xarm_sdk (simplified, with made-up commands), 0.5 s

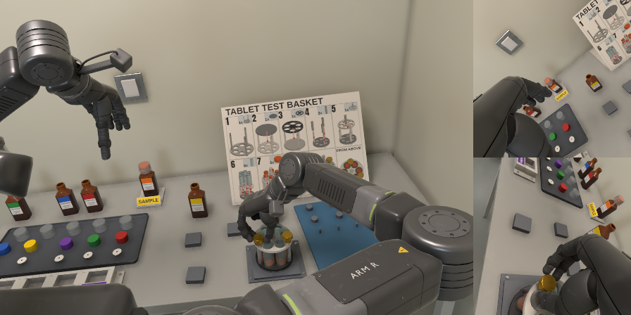R 459 -265 107, -1 0 -100, 40 92 -1, 22, tips 14 28 124, 24 65 125, 6 65 125, -10 42 58, -22 40 52. L 437 -12 407, 0 0 -100, -100 0 0, 96, tips 15 12 123, 21 -106 124, 4 -106 125, -13 -107 122, -28 -104 102. Base. Camera -198 -300 721, 85 8 -51, 2 -99 -11
right.set_servo_cartesian([458.6, -265.3, 106.8, -179.7, -0.2, 156.5])
right.set_gripper_position(196)
right.move_thumb(14.4, 28.0, 124.3)
right.move_index(24.0, 65.3, 125.1)
right.move_middle(5.7, 64.9, 125.0)
right.move_ring(-9.6, 41.6, 57.5)
right.move_little(-21.9, 40.0, 52.2)
left.set_servo_cartesian([437.4, -12.5, 406.6, 180.0, -0.2, -89.8])
left.set_gripper_position(850)
left.move_thumb(15.1, 12.0, 123.1)
left.move_index(21.1, -105.6, 124.2)
left.move_middle(4.0, -106.2, 125.3)
left.move_ring(-12.5, -106.9, 121.5)
left.move_little(-28.1, -104.4, 102.2)
base.move(0.0, 0.0, 0.0)

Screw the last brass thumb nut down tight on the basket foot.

right.set_servo_cartesian([459.0, -263.8, 108.3, -180.0, -0.2, 185.9])
right.set_gripper_position(204)
right.move_thumb(14.4, 27.0, 124.3)
right.move_index(24.0, 65.5, 125.1)
right.move_middle(5.7, 65.0, 125.0)
right.move_ring(-9.6, 41.3, 61.3)
right.move_little(-20.9, 39.0, 56.2)
left.set_servo_cartesian([438.0, -11.9, 406.5, 180.0, -0.2, -89.8])
base.move(0.0, 0.2, 0.0)
